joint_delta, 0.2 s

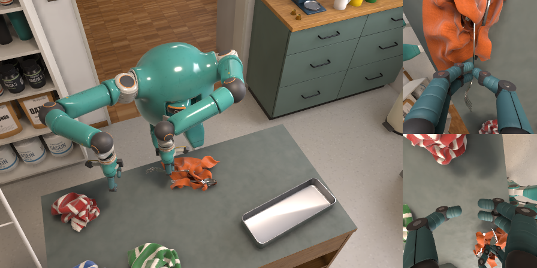R joints 99 94 -56 106 105 -99 -127, 465 -358 972, -1 1 -100, -97 24 1, 26, tips 0 -22 130, 12 21 131, -12 21 130. L joints 140 18 -93 73 -62 80 65, 447 -148 934, -1 1 -100, 96 -26 -1, 0, tips 0 12 145, 12 -1 146, -12 0 145. Torso joints 386. Base. Camera 1274 -280 2101, -62 20 -76, 32 95 -1

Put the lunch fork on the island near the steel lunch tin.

R498504501494500499491500t500500500i500500500m500500500 L500490501489500501500500t500469480i500525484m500523485 B500500500
